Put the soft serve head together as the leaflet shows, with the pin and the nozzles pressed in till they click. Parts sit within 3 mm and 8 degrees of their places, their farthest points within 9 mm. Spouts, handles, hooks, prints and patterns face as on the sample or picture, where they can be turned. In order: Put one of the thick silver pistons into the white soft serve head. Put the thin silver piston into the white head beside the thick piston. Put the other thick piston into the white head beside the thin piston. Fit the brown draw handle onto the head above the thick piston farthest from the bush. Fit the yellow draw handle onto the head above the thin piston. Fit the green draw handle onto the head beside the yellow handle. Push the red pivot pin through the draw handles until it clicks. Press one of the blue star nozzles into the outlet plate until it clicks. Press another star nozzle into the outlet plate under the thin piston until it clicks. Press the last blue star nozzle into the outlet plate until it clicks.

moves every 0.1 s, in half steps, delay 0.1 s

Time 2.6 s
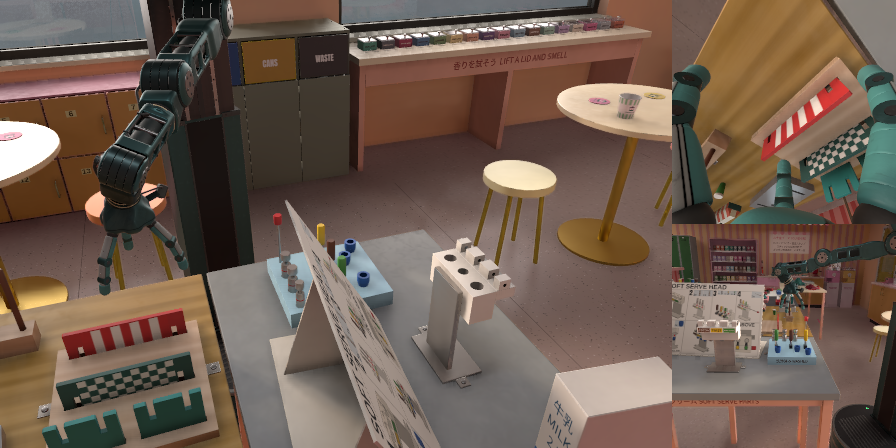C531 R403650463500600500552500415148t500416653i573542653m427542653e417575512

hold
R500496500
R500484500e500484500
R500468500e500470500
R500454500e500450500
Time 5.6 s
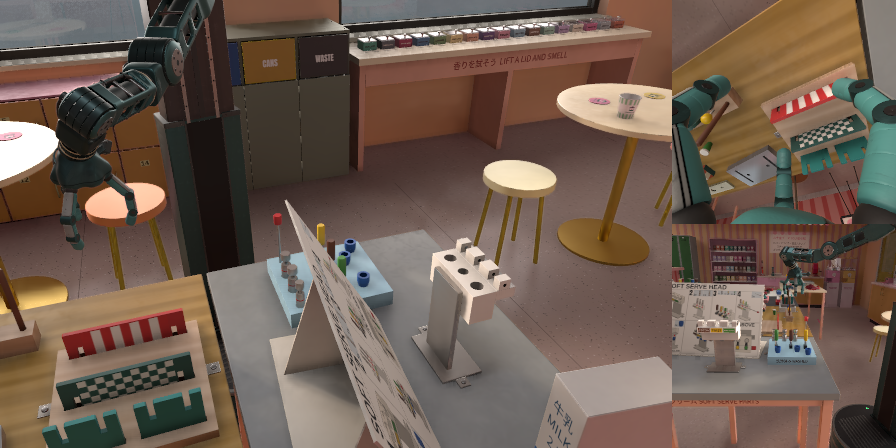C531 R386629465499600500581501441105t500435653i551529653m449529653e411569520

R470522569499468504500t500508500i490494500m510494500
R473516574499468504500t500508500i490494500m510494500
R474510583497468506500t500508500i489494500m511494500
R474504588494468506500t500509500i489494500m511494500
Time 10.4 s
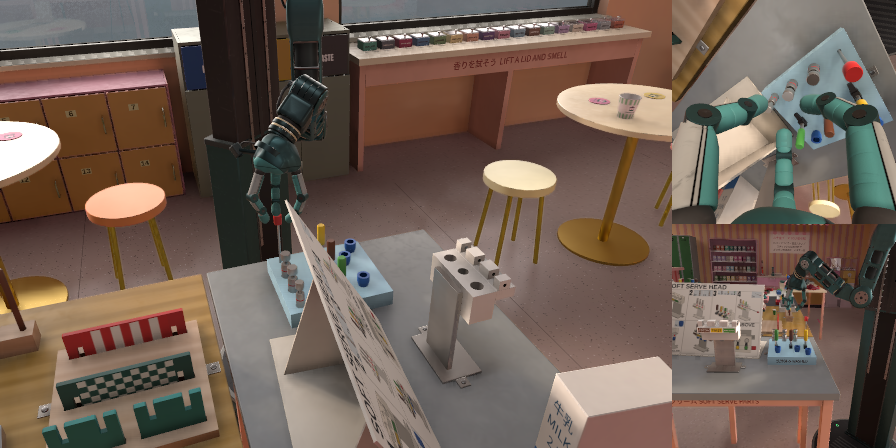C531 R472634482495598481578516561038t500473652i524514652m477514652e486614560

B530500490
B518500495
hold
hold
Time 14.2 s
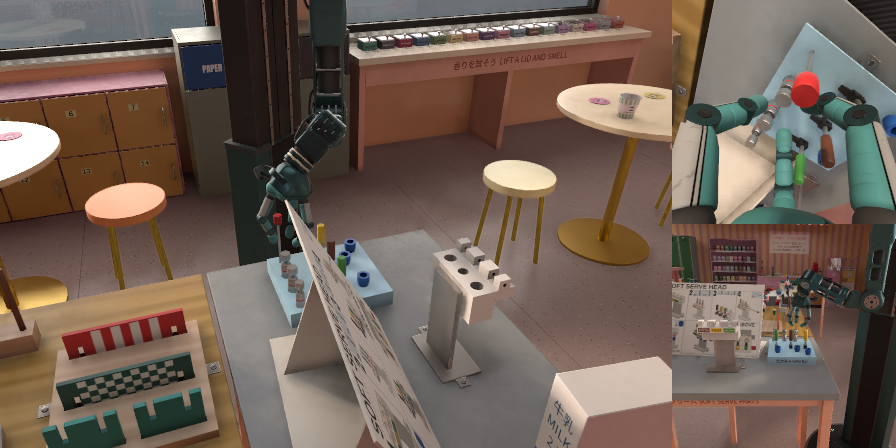C531 R473653492490598484592515535038t500473652i524514652m477514652e497616571

R497520495
R497534493502500500500
R497542493t500503500i498499500m502499500
R497538493t500505500i496498500m504498500
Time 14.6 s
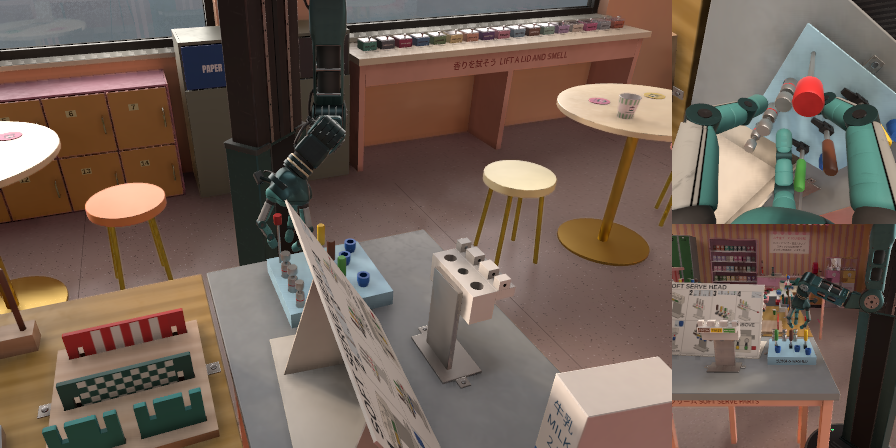C531 R473656491490598484592515535038t500473652i524514652m477514652e497616571

R497528495t500505500m504498500
R498514500t500505500i496498500m504498500
R498504500t500505500i496498500m504498500
Rt500505500i496498500m504498500
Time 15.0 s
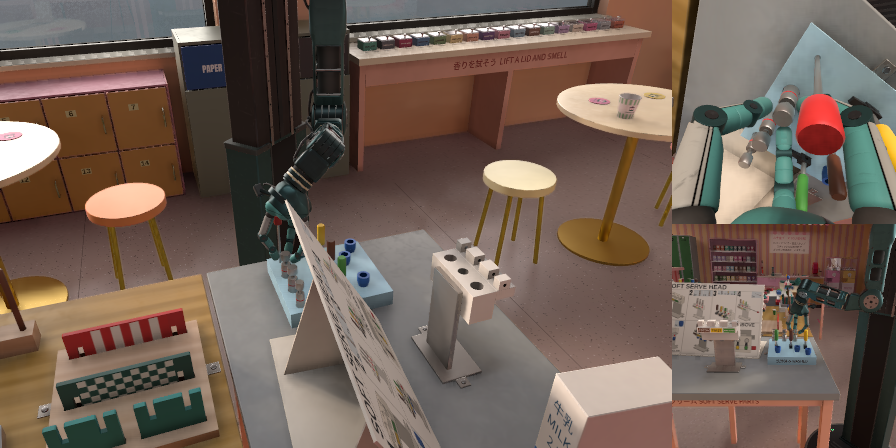C531 R473662490490598484592515535028t500478652i520511652m480511652e497616571

R500500500t500505500i496498500m504498500
Rt500505500i496498500m504498500
Rt500500499i498499500m501500500
Rt500509495i489494494m511494494
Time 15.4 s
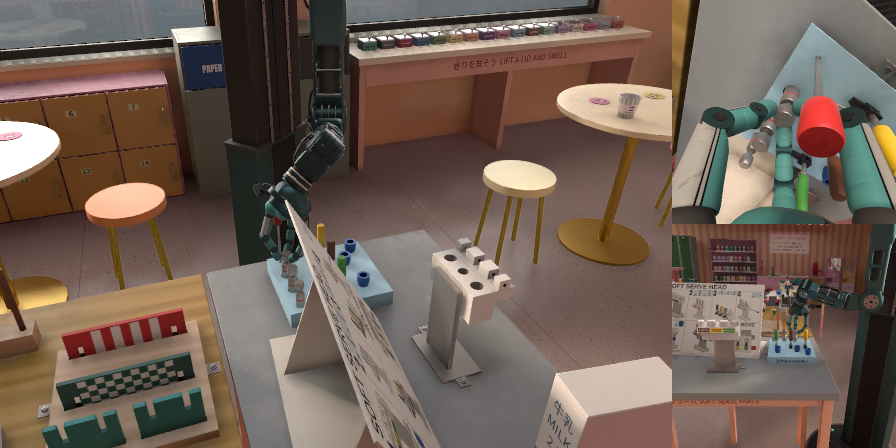C531 R472662490490598484592515535020t500483653i516509653m484509653e497616571

Rt500517490i479488486m521488486
Rt500523487i472484480m528484480
hold
hold
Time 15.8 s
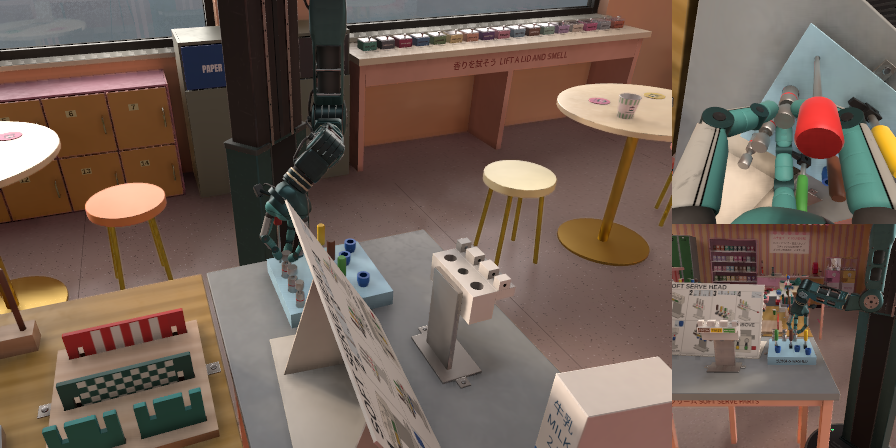C531 R473663490490598484592515535016t500485651i514508652m485508652e497616571

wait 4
R498490500
R500480498500498502500
R507464497
R516448493500494500500
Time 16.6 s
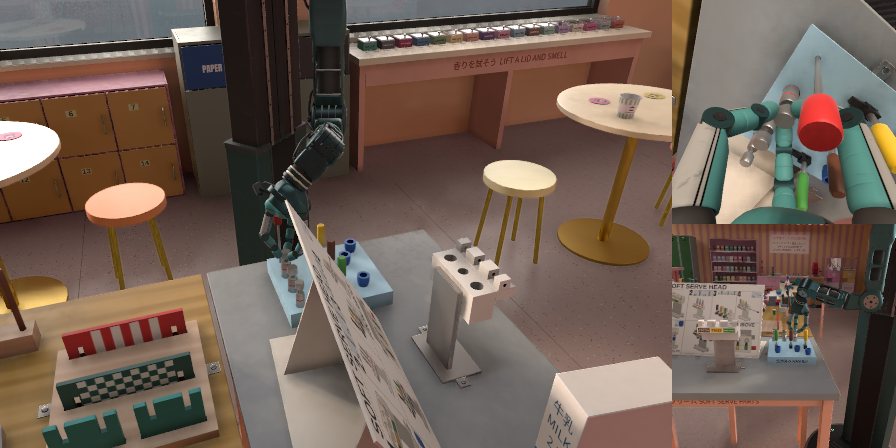C531 R472661490490598484592515536016t500485651i514508652m485508652e497616571

R530434484502486498500
R546428477504478501500
R561426466504472501500
R571428456504468501500
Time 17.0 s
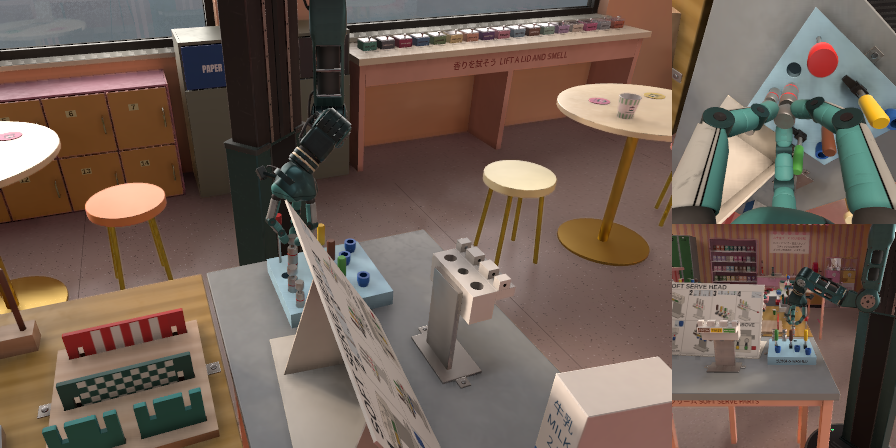C531 R478649487490598485589515544016t500485651i514508652m485508652e497616567

R575432447504466501500
R577436439503466503500
R576442433502466502500
R576446431502468500500
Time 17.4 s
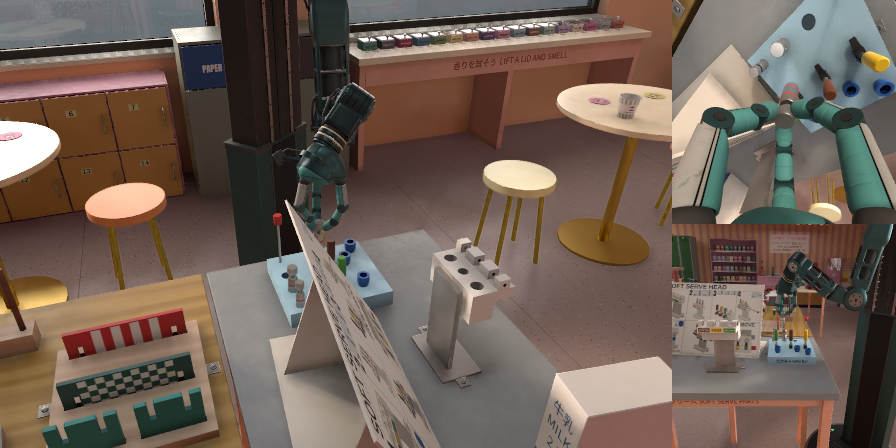C531 R493635477492599485576516563016t500485651i514508652m485508652e500614553

R577450429500470498500
R579452429498472498500
R582456432498474498500
R584458432498474498500
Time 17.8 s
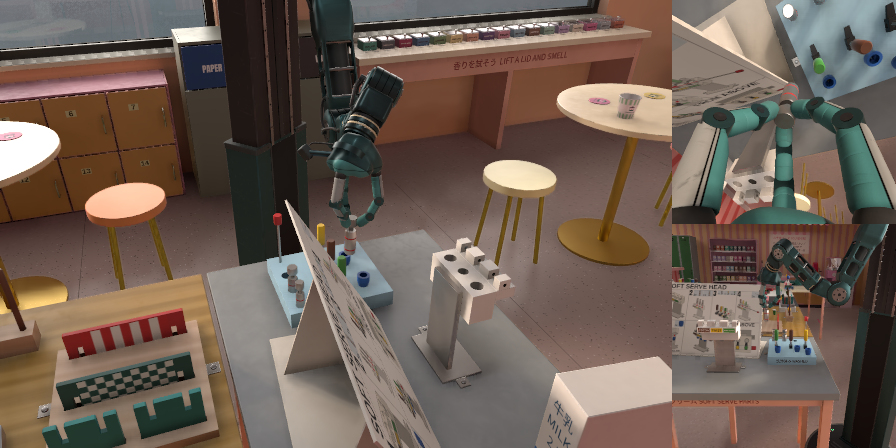C531 R509625463495599485560515578016t500485651i514508652m485508652e506609537

R588460433497474497500
R590464434497474495500
R592470436497474495500
R592474436499474496500
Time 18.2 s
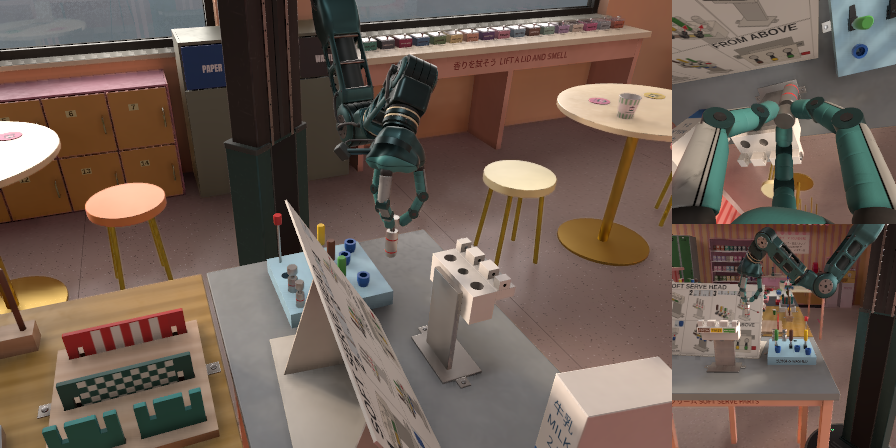C531 R527617449500599483545515588016t500485651i514508652m485508652e515601524

R594484436499474496500
R593494438499474496500
R586504445497474497500
R572510452497476497500
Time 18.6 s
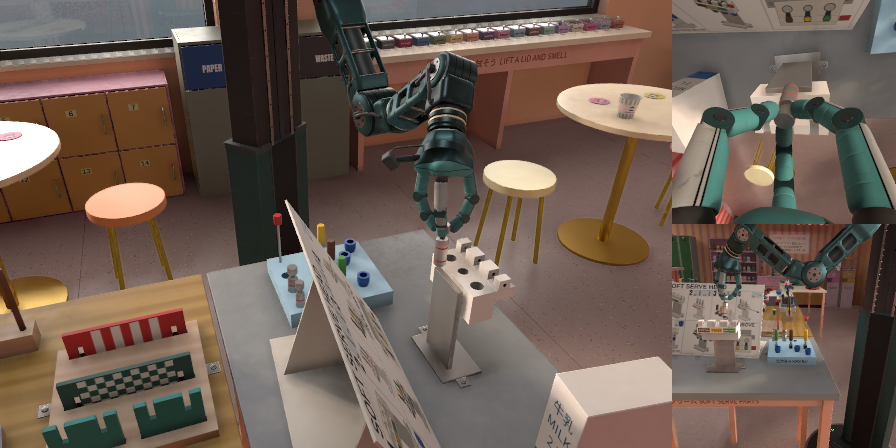C531 R546614436505599484529514595016t500485651i514508652m485508652e523591514

R550512468498482498500
R529510480498490498500
R512506490498496500500
hold
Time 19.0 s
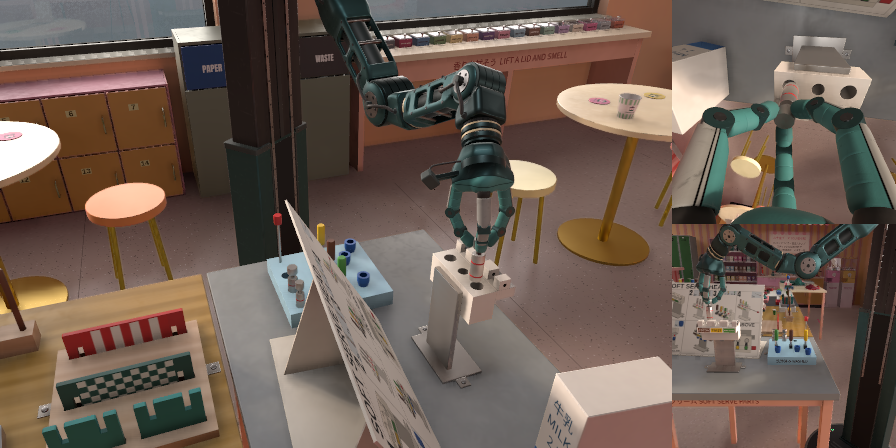C531 R558616428508598484516515598016t500485651i514508652m485508652e527584510

hold
hold
hold
hold
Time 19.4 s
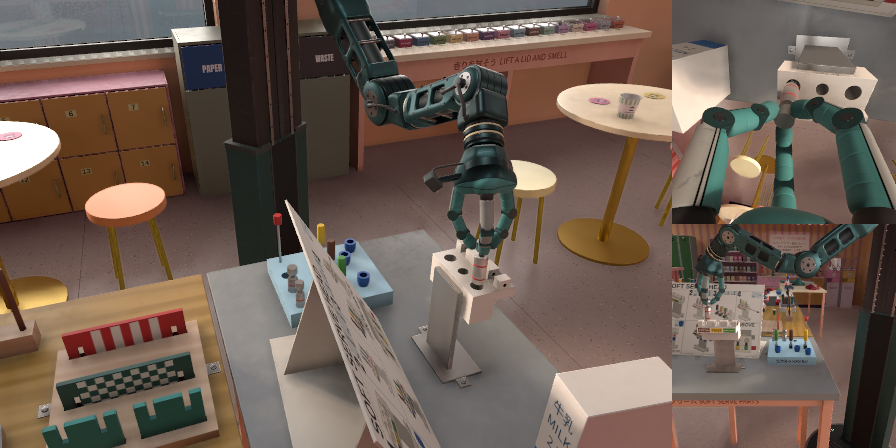C531 R558616428508598483516515598016t500485651i514508652m485508652e527584510

R500502498502500500500t500520489
R500504498504500501500
R501504496506500501500
R500502498505500503500
R500500498
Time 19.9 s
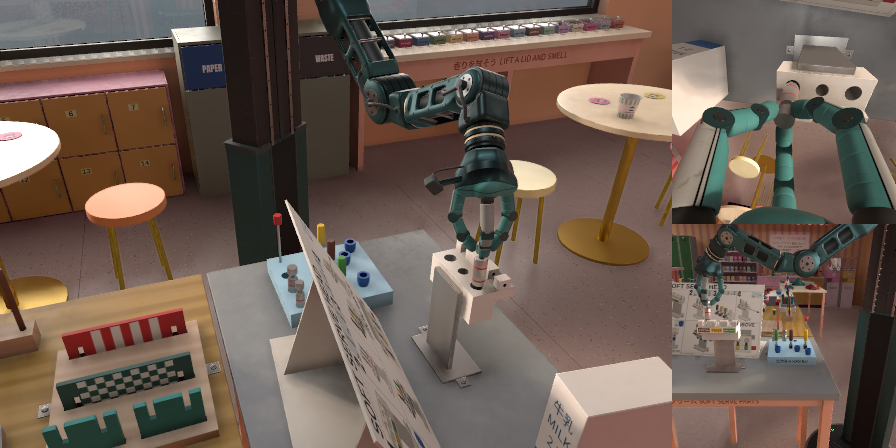C531 R558617427508599486516513598016t500485651i514508652m485508652e528583509

R500500500502500500500
hold
hold
R500500502
